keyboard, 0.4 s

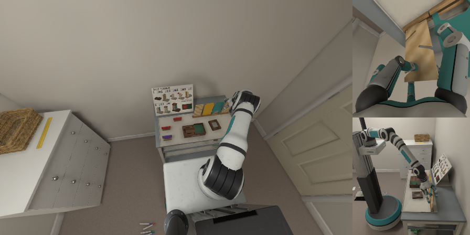R 540 888 777, 17 89 42, -24 -38 89, 63, tips 0 11 131, 76 -25 146, 32 44 147, -31 43 146, -76 -25 147. Base. Camera 1050, 0 82 58, 100 0 0

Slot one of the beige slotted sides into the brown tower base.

> x14 thumb 0 1 -1 middle -9 -12 3 ring 8 -11 4
